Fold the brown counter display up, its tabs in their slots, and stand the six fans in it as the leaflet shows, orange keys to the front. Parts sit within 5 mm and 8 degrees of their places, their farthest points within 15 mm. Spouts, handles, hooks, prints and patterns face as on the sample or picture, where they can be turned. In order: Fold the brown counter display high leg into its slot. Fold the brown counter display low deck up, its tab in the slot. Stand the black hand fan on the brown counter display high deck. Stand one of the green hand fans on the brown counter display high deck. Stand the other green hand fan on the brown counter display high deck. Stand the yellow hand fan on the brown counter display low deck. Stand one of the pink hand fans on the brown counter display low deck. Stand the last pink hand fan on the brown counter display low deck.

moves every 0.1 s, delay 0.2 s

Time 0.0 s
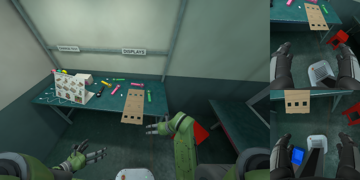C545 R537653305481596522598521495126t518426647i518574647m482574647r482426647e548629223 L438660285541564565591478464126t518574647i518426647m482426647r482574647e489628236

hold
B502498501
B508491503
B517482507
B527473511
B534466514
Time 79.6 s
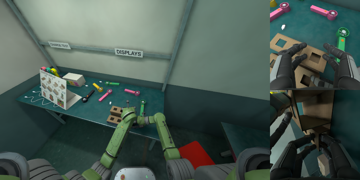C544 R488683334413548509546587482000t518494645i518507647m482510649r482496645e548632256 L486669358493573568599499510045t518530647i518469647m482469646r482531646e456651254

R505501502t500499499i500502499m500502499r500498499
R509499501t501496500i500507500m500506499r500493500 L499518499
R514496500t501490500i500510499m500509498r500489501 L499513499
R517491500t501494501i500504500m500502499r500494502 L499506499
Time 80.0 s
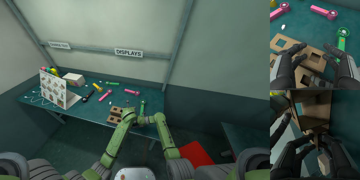C544 R489683334413549509547586481004t518490645i518509647m482513648r482494644e548631255 L486668358493573568599500511045t518530647i518469647m482469646r482531646e456651253

R520487500503497499500t500492501i500506500m500504499r500492502 L499498499m500492502
R521484500506493497500t500495501i500504500r500494501 L497489499499499500500
R522483503512488494500t500490501i500510500m500508500r500489501 L490480496500498501500m500497500r500506500
R523484507517483491500t500487500i500513500m500512500r500486500 L483476490501496502500m500505499r500491499
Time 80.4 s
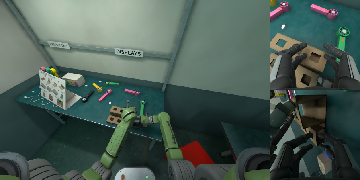C545 R497679332413550508548586484020t519481646i518517647m482519647r482484646e549629253 L486667357492575566599501511045t518530647i518469647m482464649r482542648e457650253

R524486512521477489500t500485500i500516500m500515500r500484500 L474477484501493504500m500507498r500487498
R525488517524473487500t500491500 L467481479501491506500r500488498
R527490521526471486500r500493500 L460484474500490508500r500493499
R528491523526470486500 L455486470499489509500
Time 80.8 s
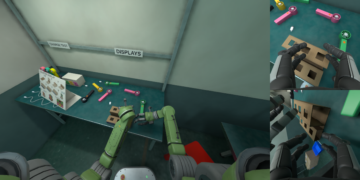C545 R507673336420560499558579520050t519466647i518532647m482532647r482469647e550626262 L478658352485574566598504518045t518530647i518469647m482467647r482535647e455650251

R530492525526470485500 L453487466499489510500
R531491526525469485500 L454488464499489510500
R533491527524467485500 L454489462498488511500
R534491528524466485500 L454489462497488511500
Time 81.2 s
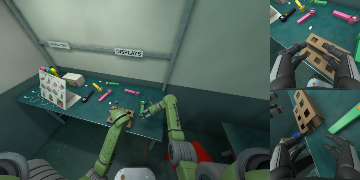C545 R520670346436576494552550570056t519464647i518536647m482536647r482465647e552623275 L459652340467571562593516532045t518530647i518469647m482469647r482531647e450650242

R534491528522466485500 L455490462496488511500
R533491527520467486500 L456490461495488511500
R528492523516471487500 L457489461495487511500
R522493517513476489500 L457489461495487511500
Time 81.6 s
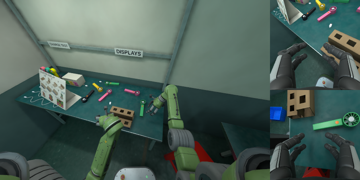C545 R535667358456590494516515598056t519464647i518536647m482536647r482465647e554619287 L440648324447567552584530545045t518530647i518469647m482469647r482531647e446649232

R512495509508486494500 L459490461494488510500e494492478
R504498502503495498500e500503503 L463490463494488510500
L468490468495489509500
L475493475496491507500
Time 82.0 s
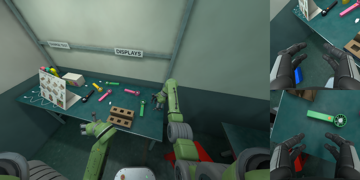C545 R543665364469595497488499599056t519464647i518536647m482536647r482465647e554619290 L422644308431562537570545555045t518530647i518469647m482469647r482531647e444648224

L485495485
hold
R500500499
hold
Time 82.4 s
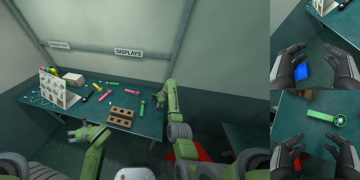C545 R543665364469595497489499599056t519464647i518536647m482536647r482465647e554619291 L413640300423558527561552560045t518530647i518469647m482469647r482531647e444647221

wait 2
R500499498
R500498497
R500498497
hold
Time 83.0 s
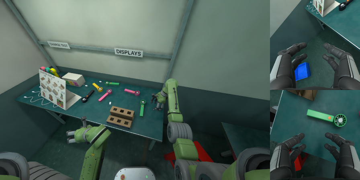C545 R543665364469595497489499599056t519464647i518536647m482536647r482465647e554619290 L413640300423558527560553560045t518530647i518469647m482469647r482531647e444647221

R499500498
hold
hold
B501502501
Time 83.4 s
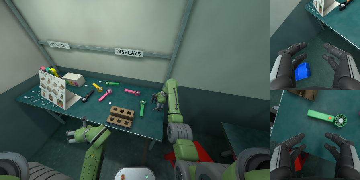C545 R543664364469595497489499599056t519464647i518536647m482536647r482465647e554619290 L413640300423558527560553560045t518530647i518469647m482469647r482531647e444647221

B502507501
B503514502
B505521502
L496501499500500500500 B507528503
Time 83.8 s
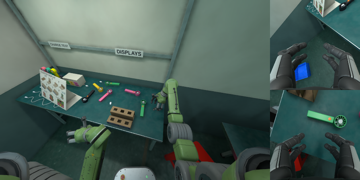C545 R542664364468595497489499599056t519464647i518536647m482536647r482465647e552619290 L413640300423557527560553560045t518530647i518469647m482469647r482531647e442647221

B509534503
B510540504
B512545505
B513551505
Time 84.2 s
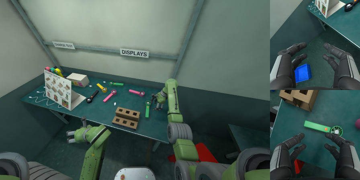C545 R542664364469595497489499599056t519464647i518536647m482536647r482465647e553619290 L413640300423557527560553560045t518530647i518469647m482469647r482531647e444647221

B514555506
B514559506
B516563507
R499499499 B517566507
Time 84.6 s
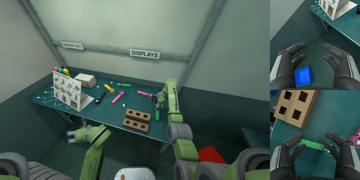C545 R543664364469595497489499599056t519464647i518536647m482536647r482465647e553619290 L413640300423557527560553560045t518530647i518469647m482469647r482531647e443647221

B517569507
B517570507
B518571507
B518572508
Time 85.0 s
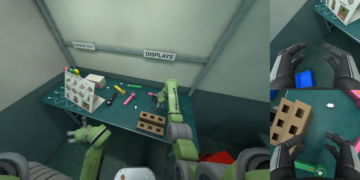C545 R543665364469595497489499599056t519464647i518536647m482536647r482465647e554619290 L413640299423557527560553560045t518530647i518469647m482469647r482531647e444647221

B518572508
B518571507
B517569507
B516567507
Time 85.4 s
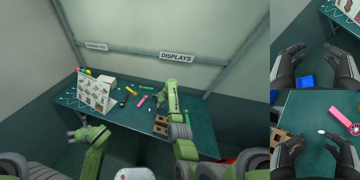C545 R543664364469595497489499599056t519464647i518536647m482536647r482465647e554619290 L414640299423557527560553560045t518530647i518469647m482469647r482531647e444647221

B516564507
B516561506
B514557506
B513553505
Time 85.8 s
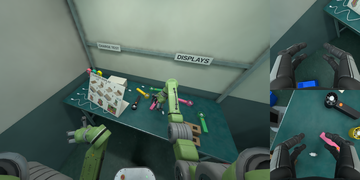C545 R543664364469595497489499599056t519464647i518536647m482536647r482465647e555619290 L414641299423558527560553560045t518530647i518469647m482469647r482531647e444647221

B512547505
B511542504
B509536504
B508530503
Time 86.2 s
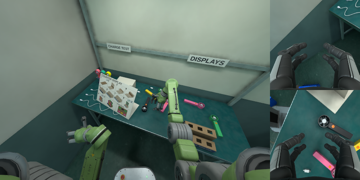C545 R543664363469595497489499599056t519464647i518536647m482536647r482465647e555619290 L414641299423558527560553560045t518530647i518469647m482469647r482531647e445647220

L502499499 B506523503
B504517502
B502510501
hold
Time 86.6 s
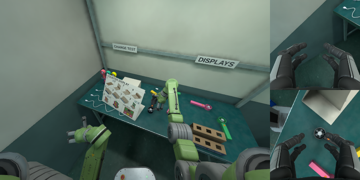C545 R543664363469595497489499599056t519464647i518536647m482536647r482465647e555619289 L414641299423558527560553560045t518530647i518469647m482469647r482531647e445647220

hold
hold
hold
hold
